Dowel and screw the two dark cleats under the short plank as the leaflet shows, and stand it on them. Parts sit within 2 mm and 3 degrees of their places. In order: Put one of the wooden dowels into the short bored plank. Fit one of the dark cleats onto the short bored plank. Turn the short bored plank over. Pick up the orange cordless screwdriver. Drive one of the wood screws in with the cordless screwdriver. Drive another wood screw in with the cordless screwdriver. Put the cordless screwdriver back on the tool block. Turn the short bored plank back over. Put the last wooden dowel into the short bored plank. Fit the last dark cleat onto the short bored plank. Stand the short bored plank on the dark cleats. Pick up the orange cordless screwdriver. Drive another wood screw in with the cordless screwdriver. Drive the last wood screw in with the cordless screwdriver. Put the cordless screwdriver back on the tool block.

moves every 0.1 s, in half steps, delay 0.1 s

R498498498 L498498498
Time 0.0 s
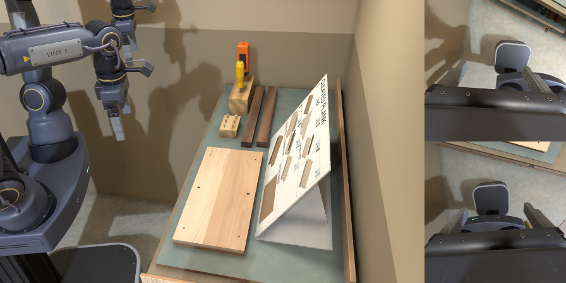C538 R435635444500600500508500400110e378565392 L427627529500600500507500400110e349567537

B504501496
B515502487
R500500500 L500500500 B530503474
B544504462
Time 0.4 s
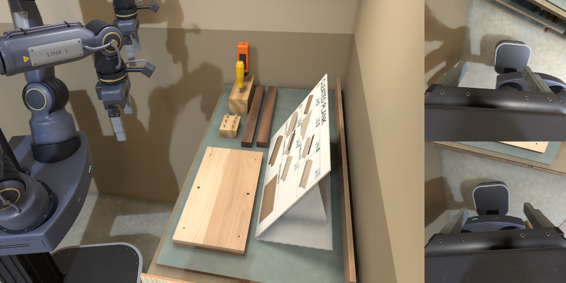C538 R438634442500600500505500400110e379565392 L431626527500600500505500400110e353567537

B553504453
B560505447
B561505446
B559505448
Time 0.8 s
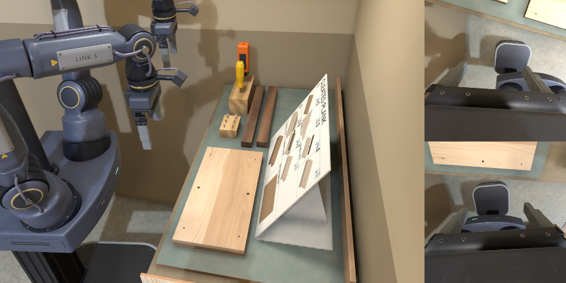C538 R458634432500600500491500400110e391565390 L464627517500600500491500400110e383567538

R498500499 B551504455
B541504464
B527503476
hold
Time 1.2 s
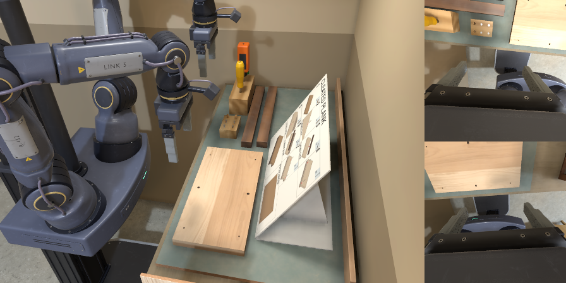C538 R475635421499600500479500402110e403565387 L491627504499600500479500402110e415567535

hold
hold
hold
hold
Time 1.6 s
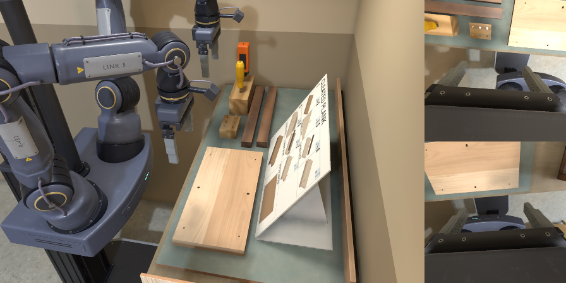C538 R474634420500600500479500402110e404565386 L491626504500600500478500402110e419567534

hold
hold
hold
E508503
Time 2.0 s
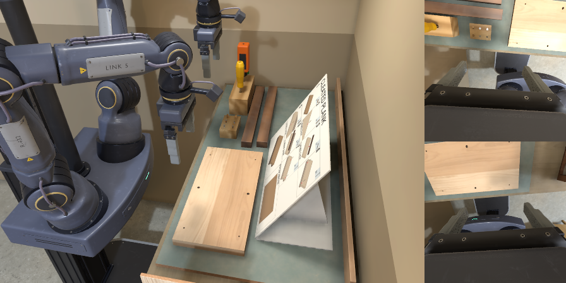C538 R475634420500600500478500402110e405565387 L492627504500600500478500402110e420567534

E529511
E552519
E562523
E549518
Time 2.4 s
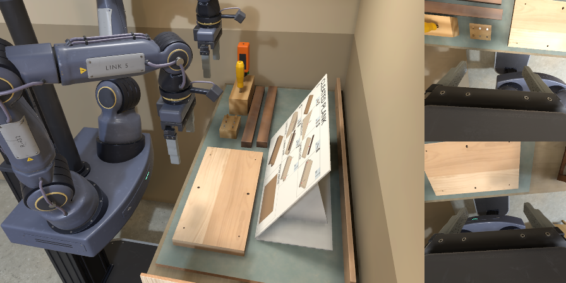C538 R475635420500600500479500402110e405565387 L492627504500600500478500402110e420567534

hold
hold
hold
hold
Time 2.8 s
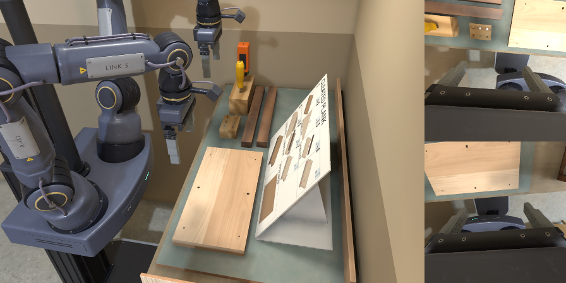C538 R475635420500600500479500402110e405565387 L492627504500600500478500402110e420567534

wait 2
R498500480506500497460 L501504508500486500460
R498502458514500497460 L506508518500466500460
R499506428522500496460 L511514529500444500460
R499512410527500493500 L516520539500426500500
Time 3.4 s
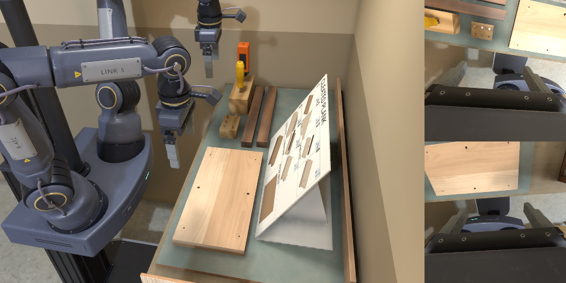C538 R475635416501600504479504402110e402566384 L492628505500600500489500401110e420567534

R500536414527500493500 L519524546500416500460
R499562432522500494460 L519524546500414500460
R499588452516502496460 L519528546502416498460
R499598468512502497460 L518538542502420498460
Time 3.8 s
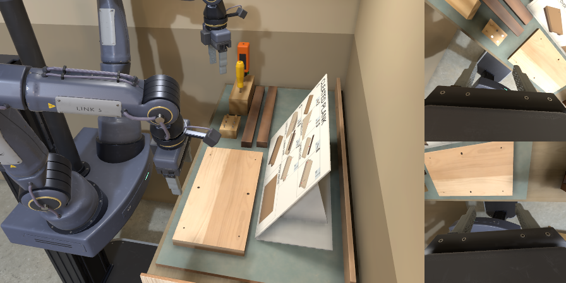C538 R476643399505597523480523405070e397567380 L497633514499600500545500411070e421567533

R498590476510500497460 L514564537500430500460
R498562484506500497460 L511588527500444500460
R497532490 L506608522500454500472
R498510496 L506614518500460498500
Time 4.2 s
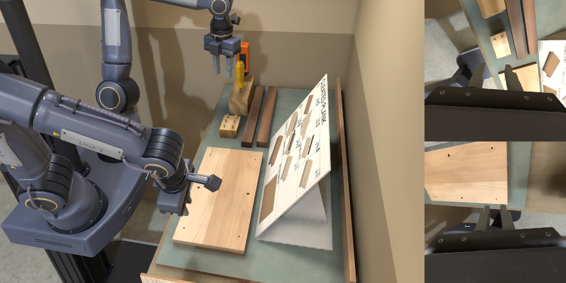C538 R476660393506595530479531407012e403567379 L500646522499600500583501444030e425567532

R498500500 L504614516500462498500
L503608514500466498500
L503586512500472498500
L503560510500480500500
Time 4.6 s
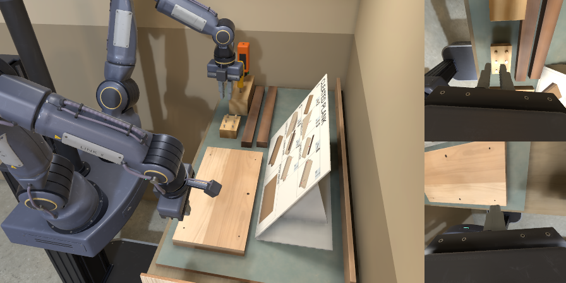C538 R476662393507595530479531407000e403567379 L502669525500600500595500469016e436569531

L500530504500490500500
hold
hold
hold
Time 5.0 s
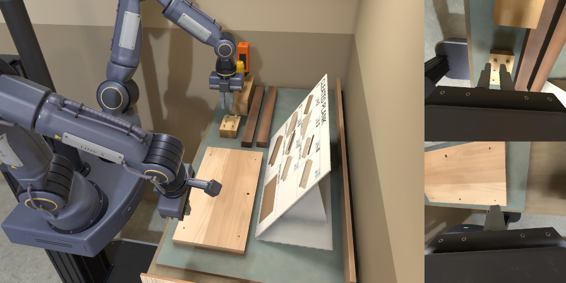C538 R476662393507595530479531407000e403567379 L502678526499600500598500478016e441570530

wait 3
R496498498
L498498498
hold
hold
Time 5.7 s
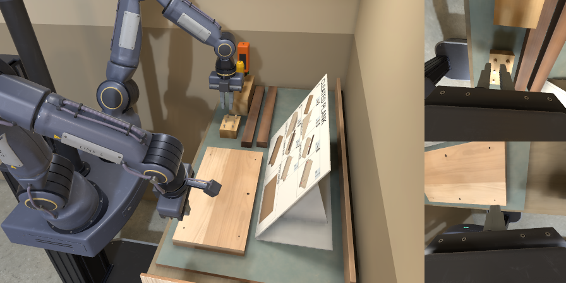C538 R475662393507595530479531407000e403567379 L502678526500600500598500478016e441570530

L498498500
L498506500
L498520502502498498500
L498532502
L498536500
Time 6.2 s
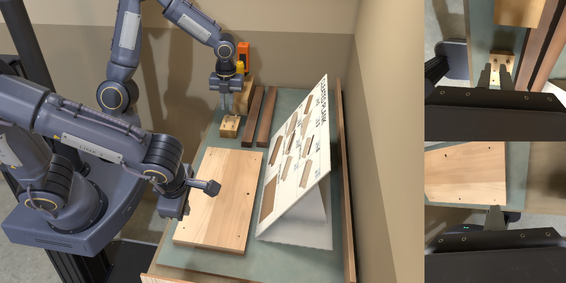C538 R475662393507595530479531407000e403567379 L502680526500600500598500478016e442571530

L498532500
L498524500
L498512500
hold
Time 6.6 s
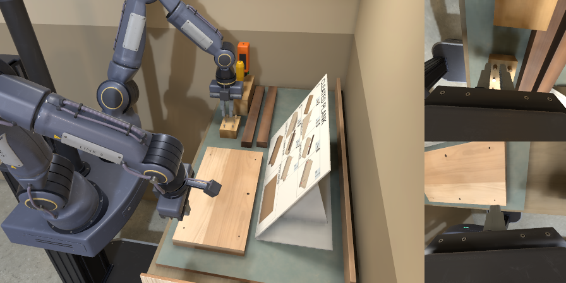C538 R475662393507595530479531407000e403567379 L502686526500600500598500479016e446572530

hold
L498498498500500500484
hold
hold
hold
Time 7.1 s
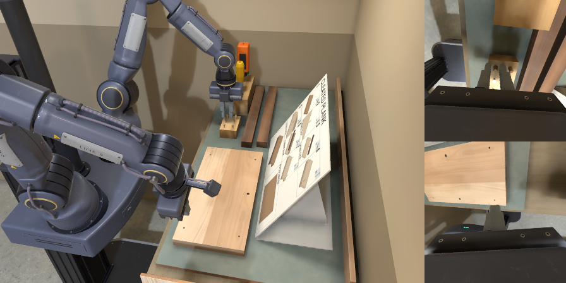C538 R475662393507595530479531407000e403567379 L502687526500600500598500479016e447572529

hold
hold
hold
hold
L498488500
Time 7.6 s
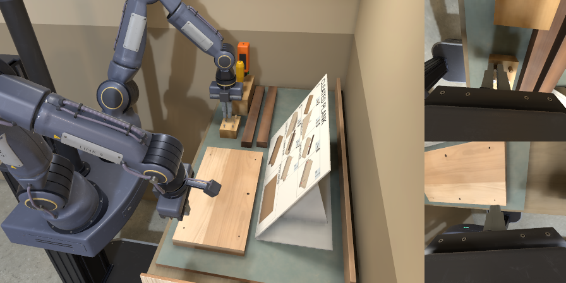C538 R475662393507595530479531407000e403567379 L502687526500600500598500479006e447572529

L498474500
R500498500 L498458496
L495450486
L488460461
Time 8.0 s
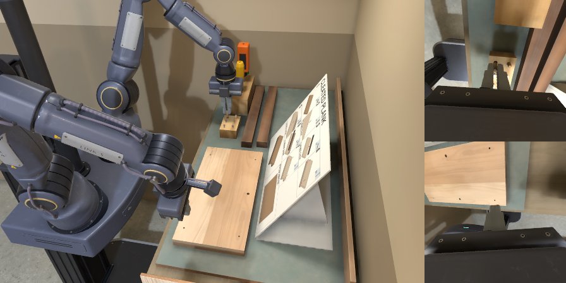C538 R476661393507595530479531407000e403567379 L502681526501600500598500479006e444571530

L479474432
L473488404
L469496388
L466500383
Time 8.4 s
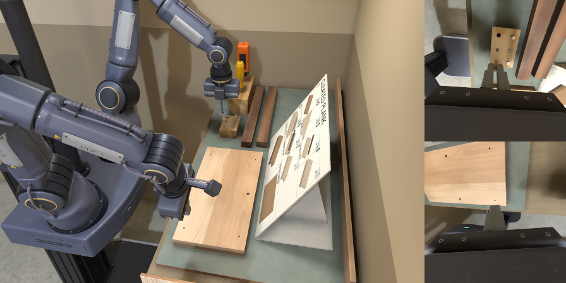C538 R476661393507595530479531407000e403567379 L498676510500600501598500479006e439569528

R498500500502500500500 L464500379
L464498383
L464500383
L466500381
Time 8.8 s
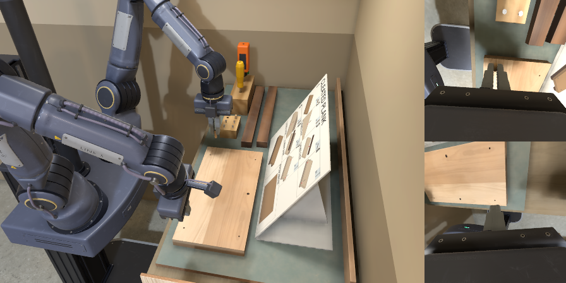C538 R476662393507595531479531407000e403567379 L491676485500600501598500479006e441568522

L466500381
L467502385
L467506391
L470516400
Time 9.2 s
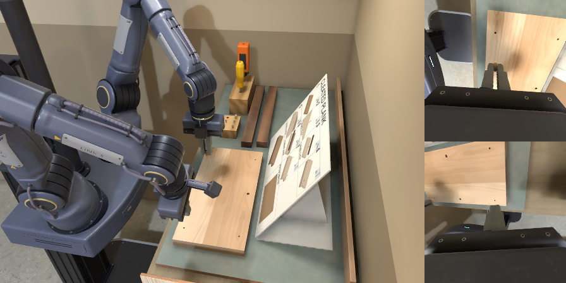C538 R476662393507595531479531407000e403567379 L484677461500600501598500479006e447568511

L473524412
L482524435
L488516461
L492508481
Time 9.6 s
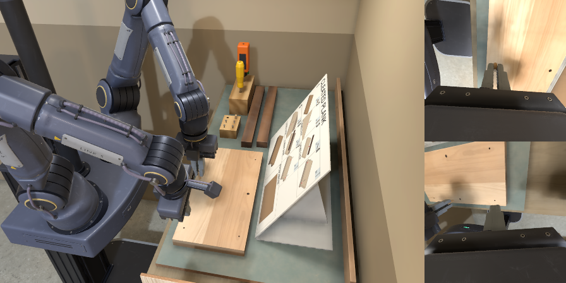C538 R476662393507595531479531407000e403567379 L480681444500600501598500479006e452571497

hold
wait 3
R498498502 L498500502
L498500504
R498498504
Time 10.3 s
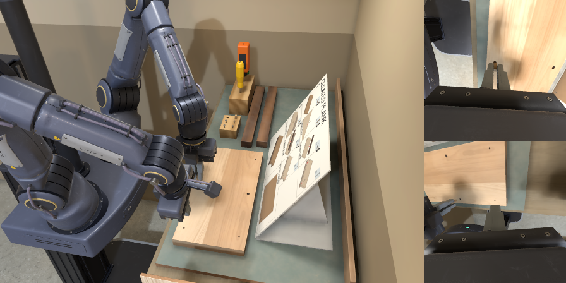C538 R476662393507595531479531407000e403567379 L479682443500600500598500479006e452571495

hold
R498498502
hold
L498500500
L498508496
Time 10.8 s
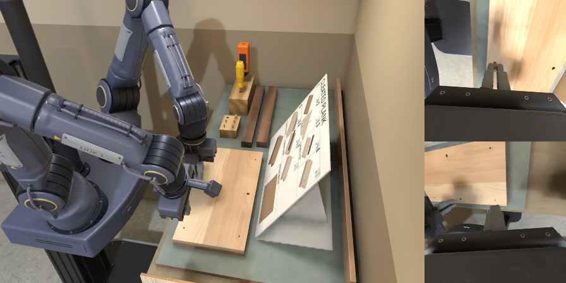C538 R476661393507595531479531407000e403567379 L479682443500600501598500479006e452571495

L495516492
L497516494e515508490
L498514498
L498514502
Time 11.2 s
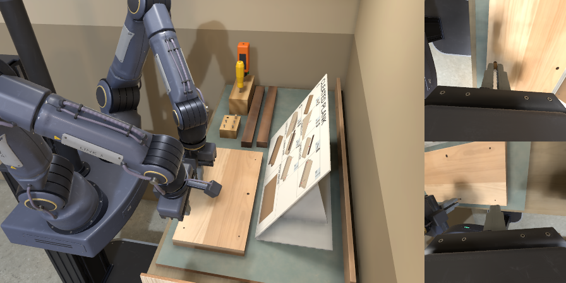C538 R476661393507595531479532407000e403567379 L479685442500600501598500479006e454572493

L498514502
L498514502
L500516502500500500511
L500516502
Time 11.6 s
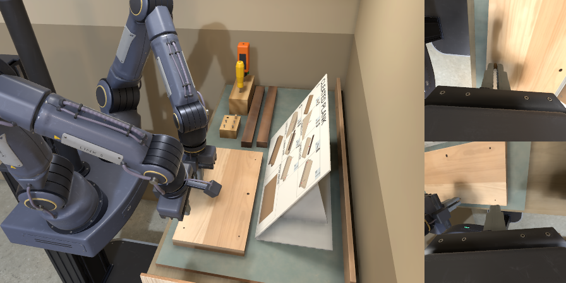C538 R475661393507595531479531407000e403567379 L479688442500600500598500479006e455573492

hold
hold
hold
L498500502
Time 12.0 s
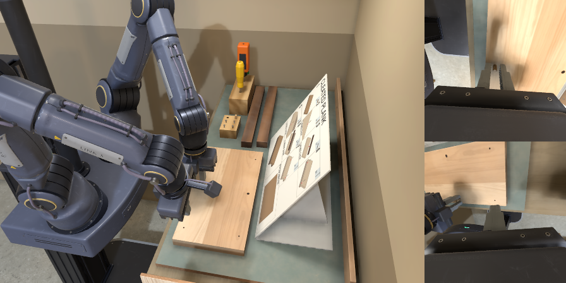C538 R476662393507595531479531407000e403567379 L479690442500600501598500479017e456574490

hold
hold
hold
L498488502
L500474504500500500524
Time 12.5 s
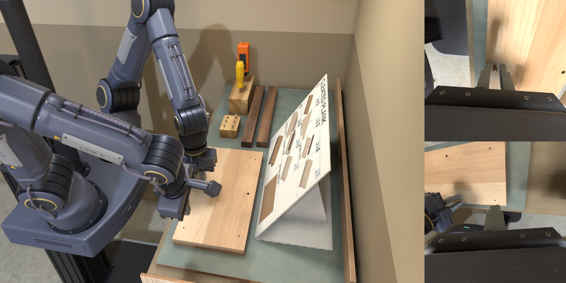C538 R476661393507595531479531407000e403567379 L479690442500600501598500479017e456574490

L507458513
L521452528
L543458554
L562466576
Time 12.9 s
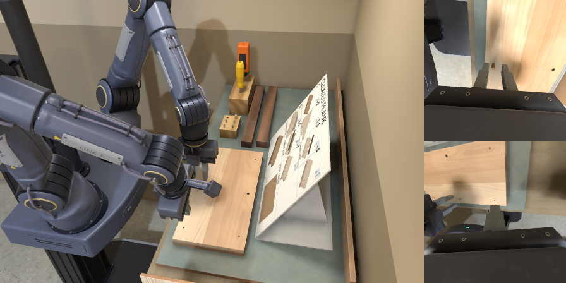C538 R476661393507595531479532407000e403567379 L481682444500600501598500479031e453572496

L573472589
L575472591
L575474593
L573476593500502500500
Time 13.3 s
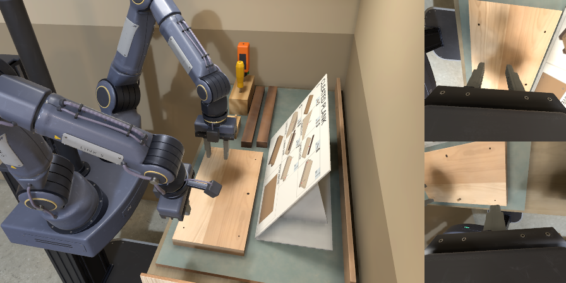C538 R476661393507595531479532407000e403567379 L495676461500600500598500479041e453571508

L575484593
L575490593
L578496595
L578498595
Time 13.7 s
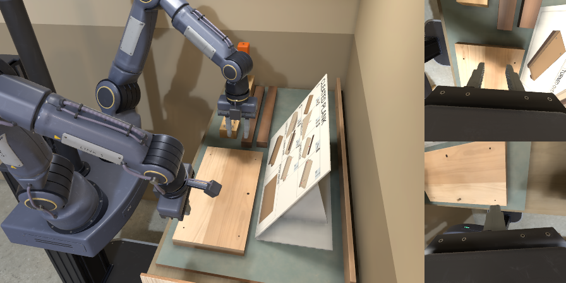C538 R476661393507595531479532407000e403567379 L511672480500600500598500478041e455572515

L577500593e535526527
L571500586
L557500571
L539498548
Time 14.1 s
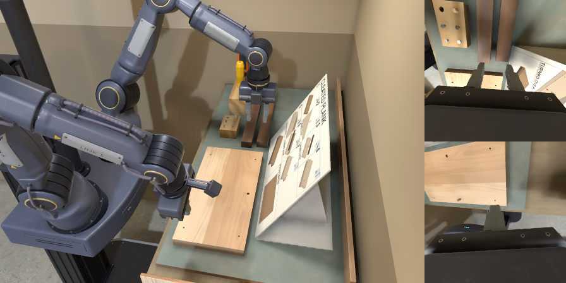C538 R476661393507595531479531407000e403567379 L528673500499600500598501478041e461577520

L518498524500500498500
hold
hold
L498498500
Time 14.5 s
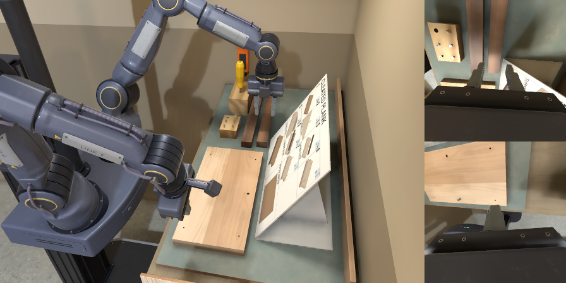C538 R476661393507595531479531407000e403567379 L533673506500600500597500478041e464580522

hold
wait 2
L498498498
hold
hold
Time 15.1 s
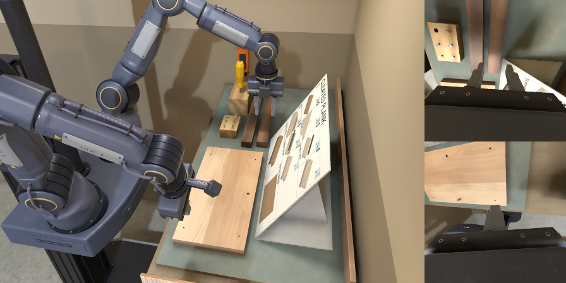C538 R476661393507595531479531407000e403567379 L533672506500600500598500478041e464580522

hold
L502504518
L506512540
L513520569
L517528591
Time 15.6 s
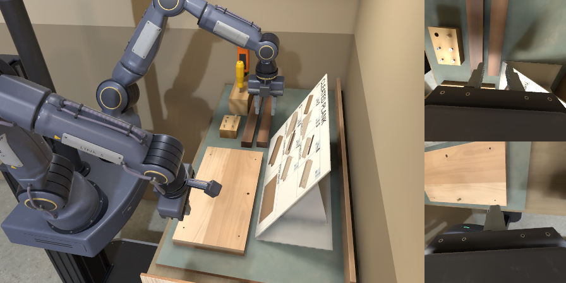C538 R476661393507595531479531407000e403567379 L534674510500600500598500478041e464580523

L520538601
L520546599500498500500
L516552583
L510554561
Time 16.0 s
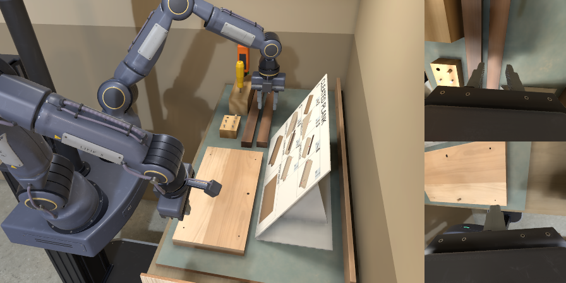C538 R476661393507595531479531407000e403567379 L538682529500600500598500478041e469586529

L503550534
L501540512
L498528502
L498518500
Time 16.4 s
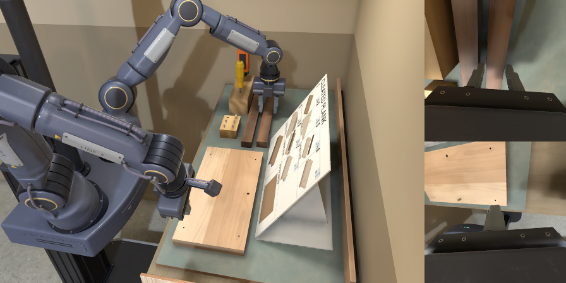C538 R476661393507595531479531407000e403567379 L540692538500600500598500479041e474592532

L498508500
hold
hold
L498498498500500500460
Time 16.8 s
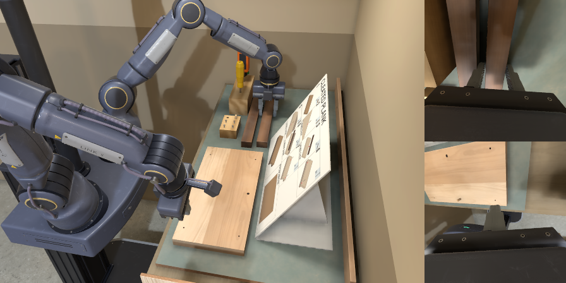C538 R476661393507595531479531407000e403567379 L540695538500600500598500479041e475593532

hold
hold
hold
hold
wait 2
